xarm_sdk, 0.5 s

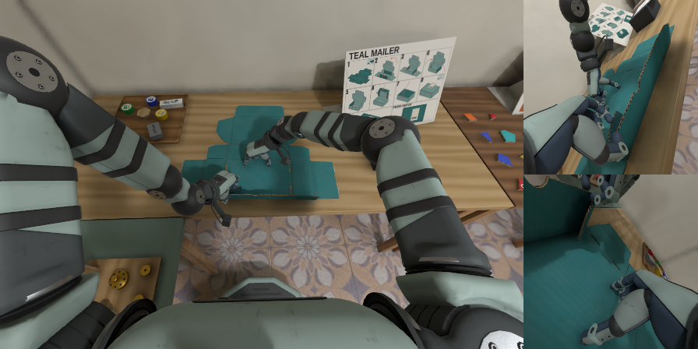R 560 9 12, 2 1 -100, 8 100 1, 55, tips 13 -8 103, 13 81 106, 6 38 53, -9 36 47. L 419 82 68, 12 -7 -99, -87 47 -14, 10, tips 14 -21 90, 16 -52 91, 6 -37 56, -8 -35 50. Base. Head -1 58. Camera 118 -2 644, 53 -1 -85, -2 -100 0
right.set_servo_cartesian([560.1, 9.1, 12.2, 179.3, 0.9, 175.5])
right.set_gripper_position(580)
right.move_thumb(13.4, -8.3, 103.5)
right.move_index(12.5, 80.6, 106.2)
right.move_middle(5.6, 38.0, 53.3)
right.move_ring(-8.9, 35.7, 47.4)
left.set_servo_cartesian([419.3, 82.3, 67.7, -171.9, -0.2, -118.2])
left.set_gripper_position(111)
left.move_thumb(14.4, -21.4, 90.2)
left.move_index(15.5, -52.0, 90.7)
left.move_middle(5.5, -37.0, 56.0)
left.move_ring(-8.4, -35.0, 50.0)
base.move(0.0, 0.0, 0.0)
head.move(-1.3, 58.0)

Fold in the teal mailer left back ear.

right.set_servo_cartesian([558.8, 6.2, 6.2, 180.1, 0.3, 175.4])
right.set_gripper_position(571)
right.move_thumb(12.7, -5.8, 104.9)
right.move_index(13.0, 85.7, 105.1)
right.move_middle(5.6, 36.3, 62.0)
right.move_ring(-8.8, 34.3, 53.8)
left.set_servo_cartesian([484.6, 98.8, 95.9, -171.4, -0.9, -130.9])
left.set_gripper_position(270)
left.move_thumb(11.0, -11.2, 91.1)
left.move_index(13.1, -64.8, 91.8)
left.move_middle(5.5, -36.9, 61.8)
left.move_ring(-8.4, -34.0, 54.0)
base.move(0.1, 0.0, 0.0)
